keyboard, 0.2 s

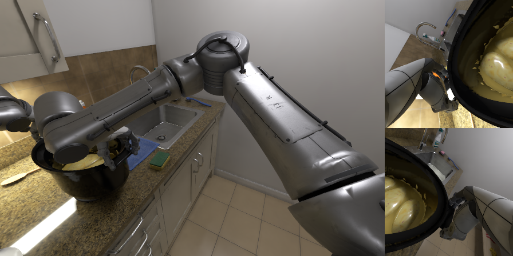R -225 361 395, 4 100 -2, 39 0 92, 66, tips 12 12 134, 25 93 136, 6 94 136, -11 87 131. L -551 363 532, -40 90 16, -38 -1 -93, 65, tips 12 -11 134, 25 -91 135, 7 -93 136, -11 -86 131. Base. Camera 1496, 0 53 85, 100 -1 0

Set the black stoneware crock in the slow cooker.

R> d5 r7 s2 x14 L> d5 r7 s3 x15
